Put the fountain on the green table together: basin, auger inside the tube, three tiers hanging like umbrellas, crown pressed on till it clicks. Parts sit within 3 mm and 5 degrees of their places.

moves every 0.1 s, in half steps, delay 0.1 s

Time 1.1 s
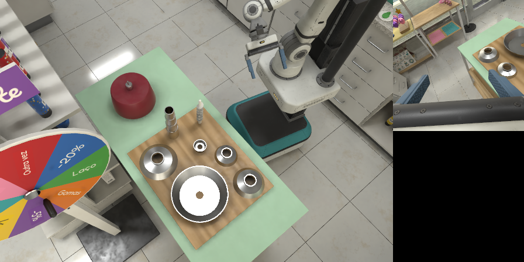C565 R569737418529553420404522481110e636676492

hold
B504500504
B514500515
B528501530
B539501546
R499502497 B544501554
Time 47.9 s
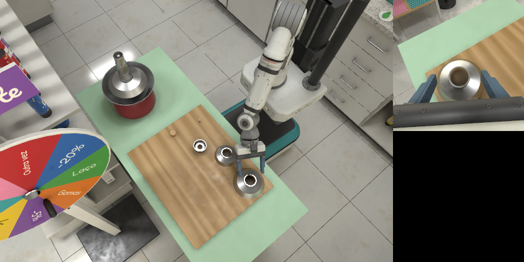C565 R555798340510574433401500485081e574683433

hold
hold
R501516494
R502534488498500499491
R504546481
R503544483500500500487
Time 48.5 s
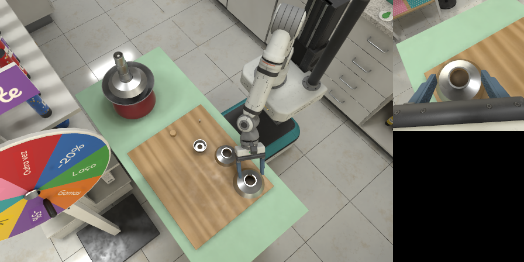C565 R555801339510573433401500485081e573685430

R502534488
R502526492
R500512496
hold
hold
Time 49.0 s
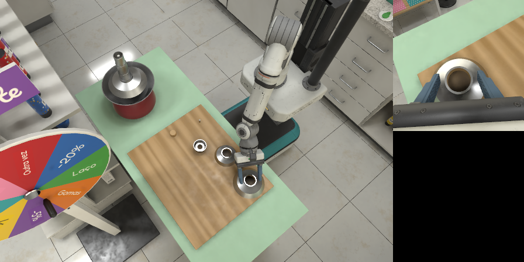C565 R555809336511574433401500485068e571689423

hold
R500502500500500500469
hold
R501502498
hold
R500500500
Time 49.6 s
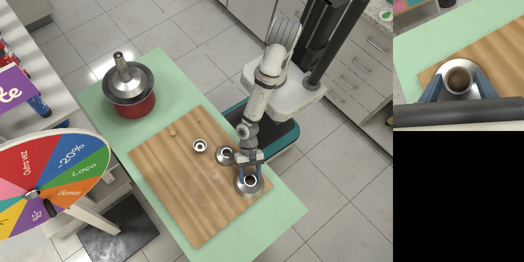C565 R555809336511574433401500485055e571689423

hold
hold
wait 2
R499476502
R495450504500502500500
R486422513500504500500
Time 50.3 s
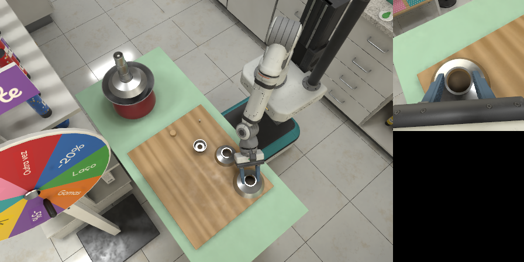C565 R555809336511574433401500485051e571689423

R473412524500508500500
R455406535500510500500
R443408544500514500500
R435412551500516500500
R430416555500518500500
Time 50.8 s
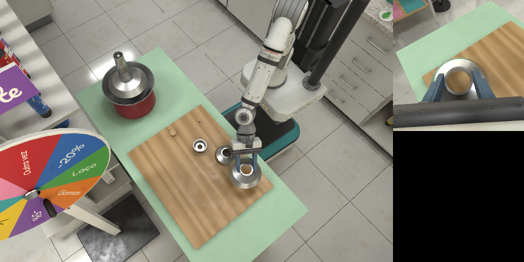C565 R547787342506573432400500492051e576680441

R426420557500520500500
R424424558500520500500
R423428560500520500500
R421430563502522501500
R418432564502524501500
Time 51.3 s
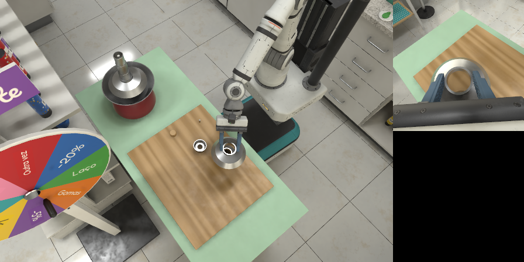C565 R527766358493573432400500510051e583674460

R418434564500524500500
R416438563500522500500
R415440565500524500500
R414442567500524500500
R413444568500524500500
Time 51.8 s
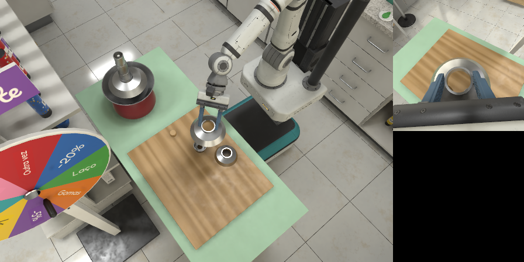C565 R506750374480573435405500530051e586673467

R413444568502524501500
R411446569502524501500
R411448569499524502500
R410452571499524502500
R411454572500524500500
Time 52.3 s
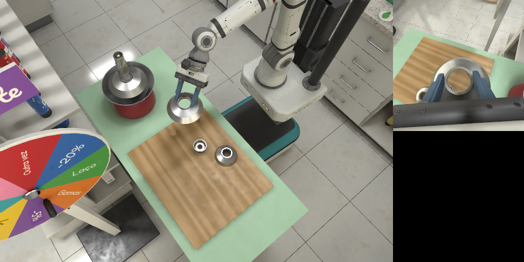C565 R486738389468573440412500547051e585674468

R410454571500522500500
R409458573500522500500
R409462573500522500500
R409464573502522501500
R408466574501522503500
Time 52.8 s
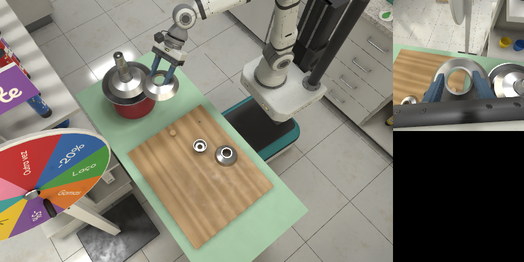C565 R464727408457573447422501563051e577675467

R407472576499520502500
R407476576499520502500
R407484576500520500500
R408492574502518501500
R416506568500516500500
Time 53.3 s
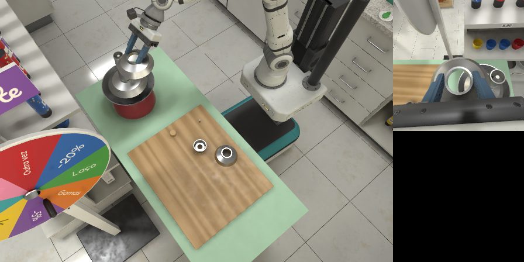C565 R438720428448573456436500577051e559679468

R428520558499512502500
R449534542499510502500
R466542527
R483542514502504501500
R493536505
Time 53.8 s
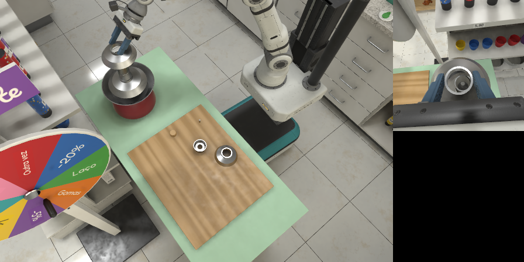C565 R424726439444573460442500582051e550683469

R500520500
hold
R503500499
hold
hold
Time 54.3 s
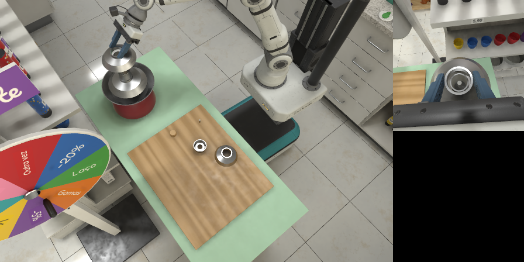C565 R423731440444573461443499582051e549683469

R500510500
R500524500
R500544500
R500554500
R500552500
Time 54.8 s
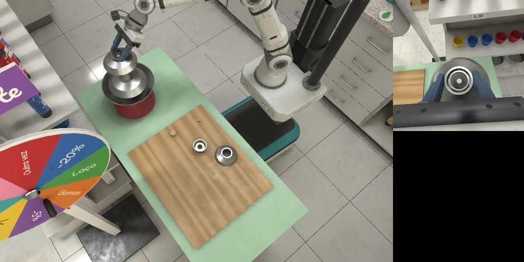C565 R423738440444573461443499582051e549684469

R500542500
R502534501
R502536501
R502546501
R500556500
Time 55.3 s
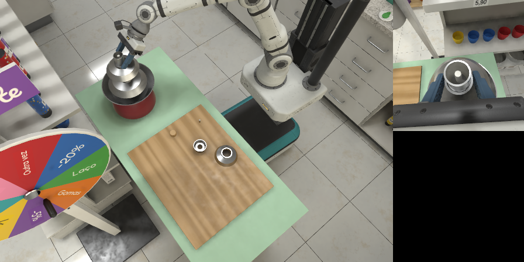C565 R423748440444573461443499582051e547684469

R500550500
R500532500
R502514501
hold
hold
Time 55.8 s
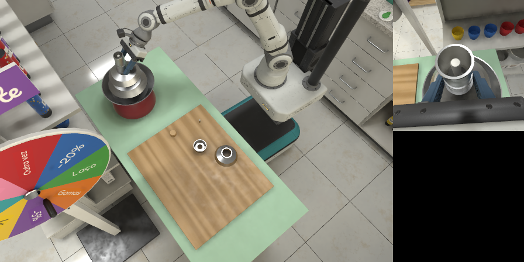C565 R424756440443573461443500582051e545685469

R500502500
hold
R500502500500500500519
R500500500
hold
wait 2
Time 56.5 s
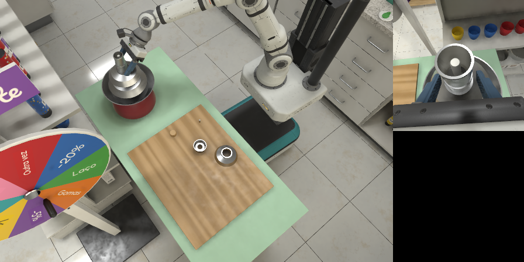C565 R423756440444573461443500582069e545685469

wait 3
R515482511
R530466517500502500500
R548460516
R558472503500498500500
R573490484501494498500
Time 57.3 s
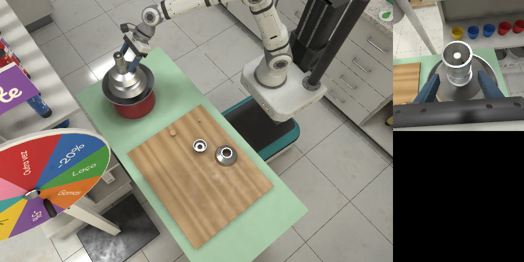C565 R429751442443573462444500583070e551682470

R589506465501490498503
R597520449501486498500
R597528442500484500500
R593534440501484498500
R594536438501482498500
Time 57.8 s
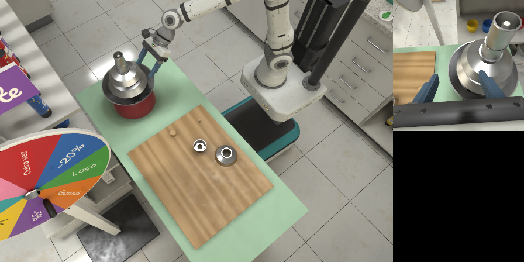C565 R450753434447573457436499577073e567676469

R594540436501480498500
R592542435499480497500
R590544434499478497500
R587544434501478498503
R587544434500476500500
